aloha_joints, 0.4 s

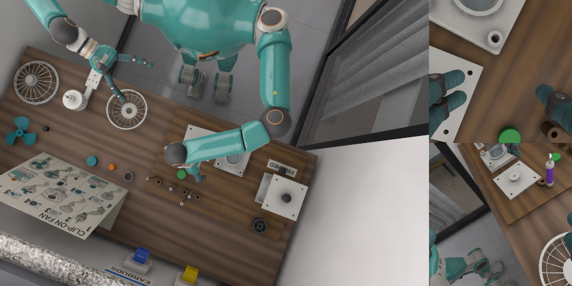R joints -38 94 88 141 135 -48 85, 328 -175 229, 27 74 -62, 80 -53 -28, 126, tips 0 -75 146, 12 74 147, -12 74 147. L joints 129 43 -92 85 -85 95 84, 561 98 90, 9 32 -94, 95 25 17, 70, tips 0 44 145, 12 -43 147, -12 -42 147. Torso joints 369. Base. Camera 542 138 1086, -7 -1 -100, -20 98 0
[2.253, 0.748, -1.611, 1.482, -1.485, 1.658, 1.459, 0.55, 0.000, 0.044, 0.145, 0.012, -0.043, 0.147, -0.012, -0.042, 0.147, -0.671, 1.643, 1.534, 2.467, 2.348, -0.838, 1.490, 1.00, 0.000, -0.075, 0.146, 0.012, 0.074, 0.147, -0.012, 0.074, 0.147, 0.369, 0.000, 0.000, 0.000]

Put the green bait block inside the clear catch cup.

[2.207, 0.696, -1.567, 1.328, -1.447, 1.585, 1.650, 0.56, 0.000, 0.044, 0.145, 0.012, -0.043, 0.147, -0.012, -0.042, 0.147, -0.671, 1.643, 1.533, 2.466, 2.348, -0.837, 1.489, 1.00, 0.000, -0.075, 0.146, 0.012, 0.074, 0.147, -0.012, 0.074, 0.147, 0.369, 0.000, 0.000, 0.000]
